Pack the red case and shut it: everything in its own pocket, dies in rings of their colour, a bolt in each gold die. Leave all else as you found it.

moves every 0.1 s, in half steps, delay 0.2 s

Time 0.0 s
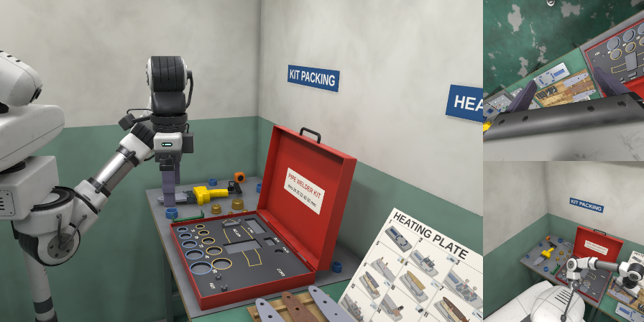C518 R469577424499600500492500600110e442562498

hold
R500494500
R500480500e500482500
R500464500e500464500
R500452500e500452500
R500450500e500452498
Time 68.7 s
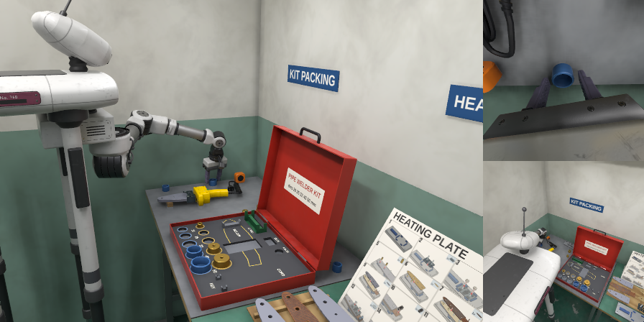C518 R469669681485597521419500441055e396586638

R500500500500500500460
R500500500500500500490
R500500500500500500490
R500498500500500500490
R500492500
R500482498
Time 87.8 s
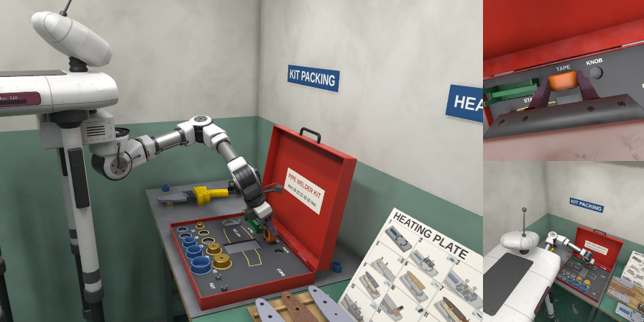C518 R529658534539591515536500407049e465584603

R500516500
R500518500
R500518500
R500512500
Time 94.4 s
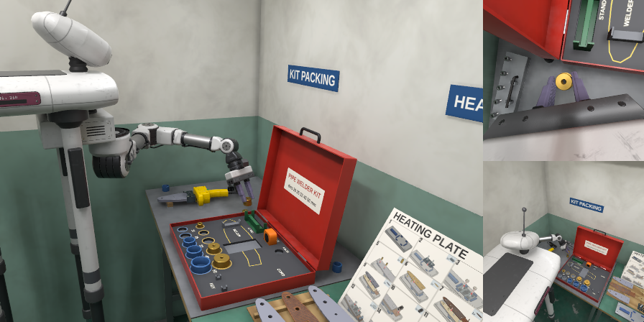C518 R509655592533587462423501436030e404599639

R437490396498530502500
R441490393500530500500
R445490391500530500500
R449488389498530500500
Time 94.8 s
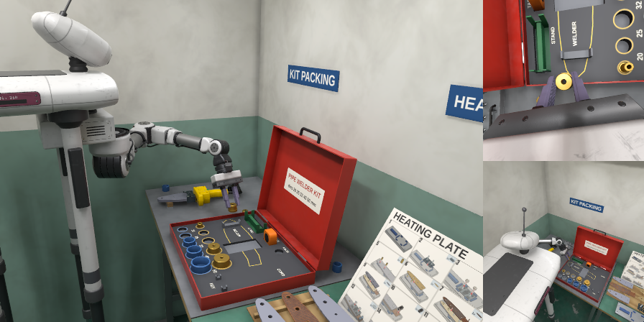C518 R495653572523587456412500453030e400597639

R451490389498532502500
R451496391500530500500
R453506397500528500500
R458518406498526500500
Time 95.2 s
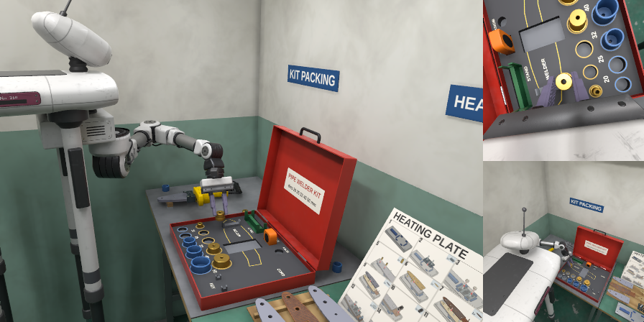C518 R484651549513587452404500474030e407596638

R470530434498518500500
R482536463500510500500
R491524485
hold
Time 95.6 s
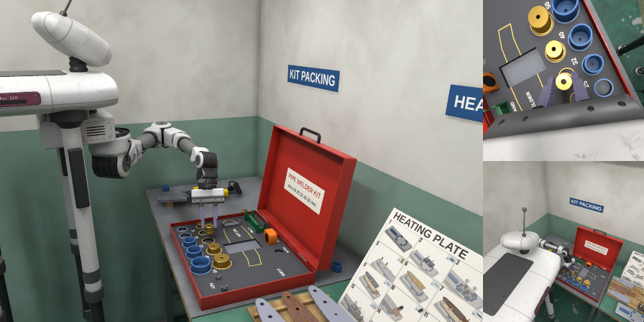C518 R476656533506587450401500489030e419596636

hold
hold
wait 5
R502504498
R504508496
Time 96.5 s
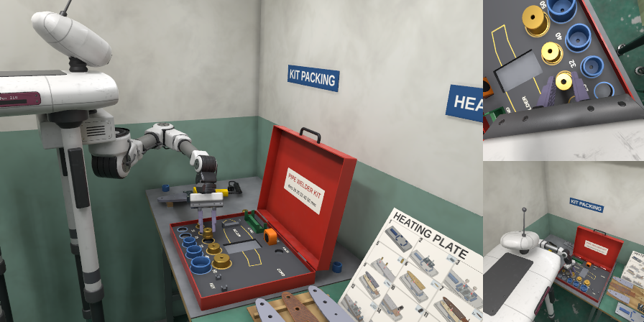C518 R475658532505587450401500490030e421597635

R504510496
R500510498
R500514500
R500518500
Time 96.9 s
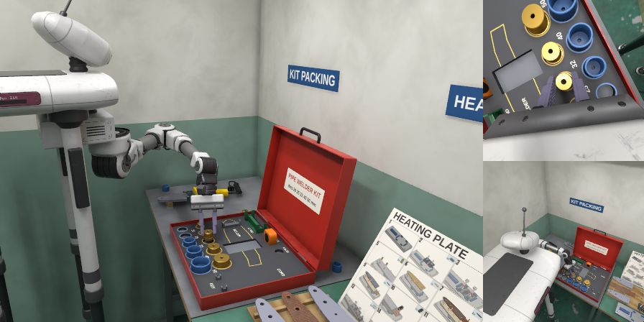C518 R476659531505587450401500490030e422598635

R500520500
R498518500
R500512500
R500504500
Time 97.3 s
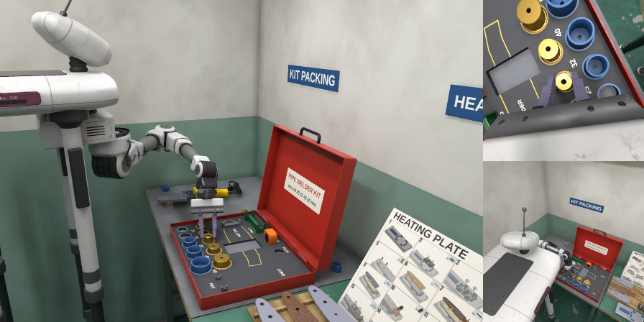C518 R475663531505587450401500490030e422600635

hold
hold
R500502500500500500510
R500502500500500500509
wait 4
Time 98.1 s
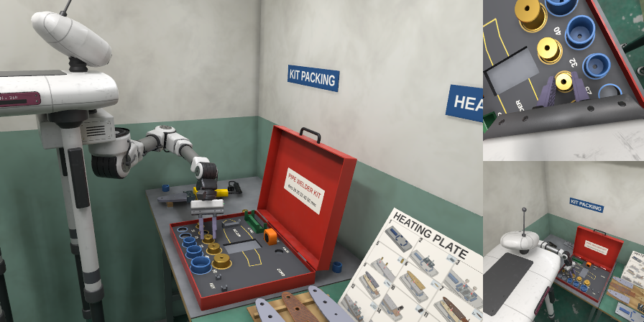C518 R475664531505587450401500490033e422600635

R500490500
R500472500
R503460510
R508458530504500500500
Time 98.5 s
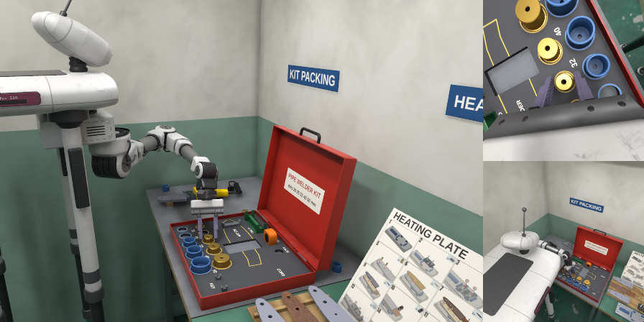C518 R475663531505587450401500490039e422600635

R518468559506500502500
R526482589510500501500
R531496608512500501500
R533504616512500501500
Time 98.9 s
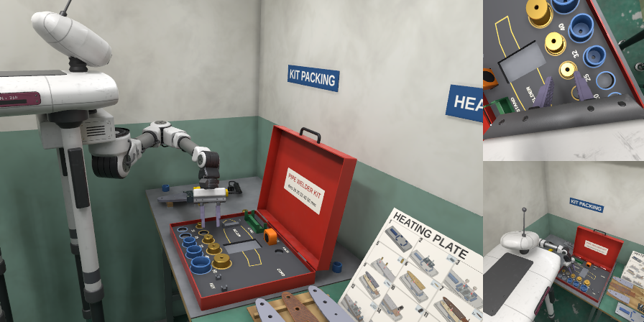C518 R478655540505588453401500490039e418596636

R535508616512500503500
R539508614514500503500
R545508611514500501500
R553506609514498501500
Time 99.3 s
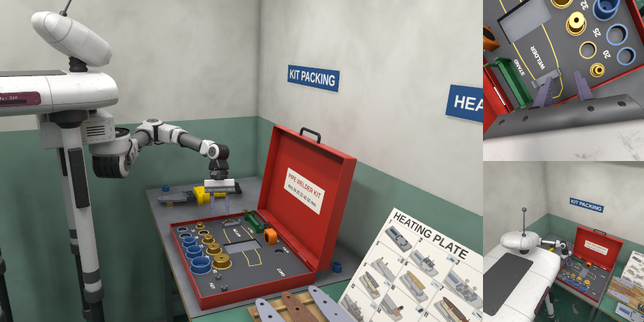C518 R485656563504592460400500490039e409594638

R562508600512498501500
R576508587512500501500
R572512568512500501500
R559518546510500499500
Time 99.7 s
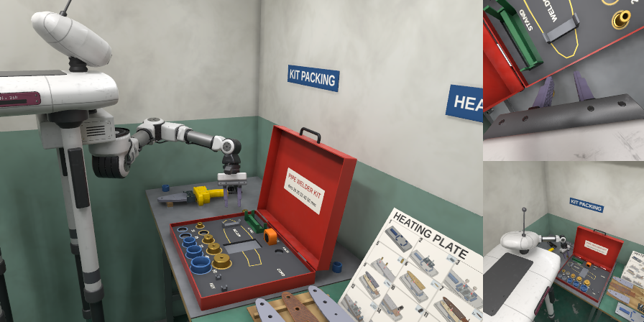C518 R497657585503595468401500490039e411593637

R536518526506500500500
R517510511504500500500
hold
hold
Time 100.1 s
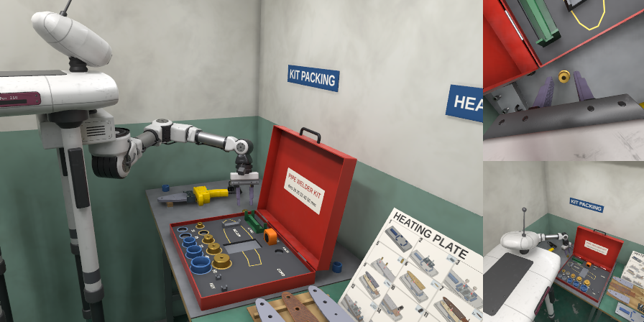C518 R508661593502596473401499490039e420594635

hold
hold
R500518500
R500534502
R500540502
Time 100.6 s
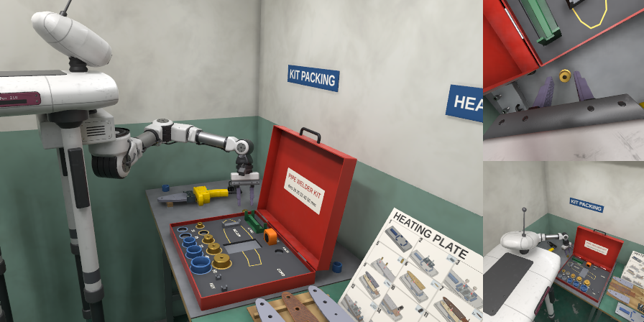C518 R508661593502597474401500490039e420593635

R500534500
R498520498
R500508500
hold
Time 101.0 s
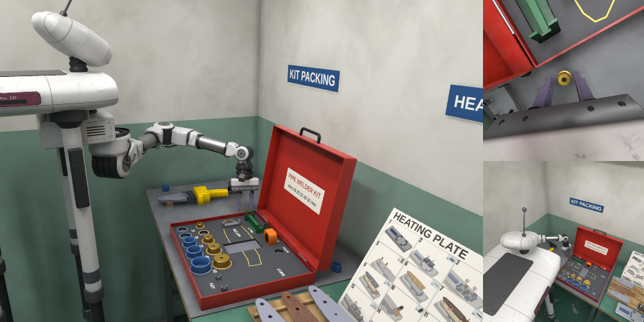C518 R508668593502597474401500490039e421597635

R500500500
R500500500500500500461
hold
hold
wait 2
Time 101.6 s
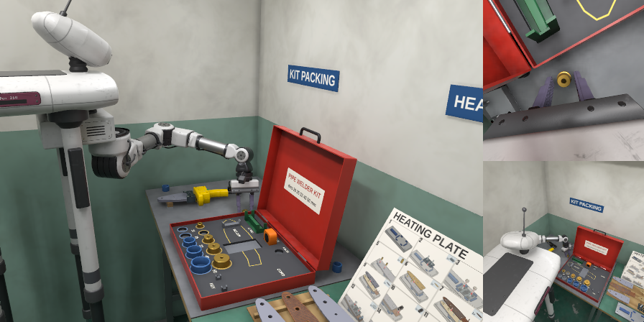C518 R508669593503597474401500490039e421597635

hold
R500498500
R500492500
R498482498
